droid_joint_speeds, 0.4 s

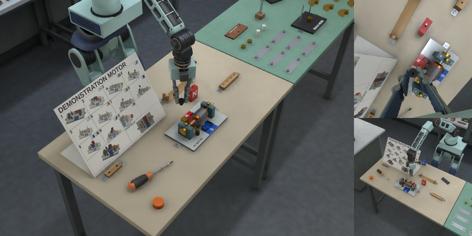R joints 26 50 15 79 -15 53 -145, 592 -166 125, -2 1 -100, 67 74 -1, 24. Torso joints 414. Base. Camera 1375 -1196 1301, -44 56 -71, 79 62 0

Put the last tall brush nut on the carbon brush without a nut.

[0.08, 0.33, 0.12, -0.56, -0.12, 0.25, -0.62, 1.00, 0.000, 0.000, 0.000, 0.000]
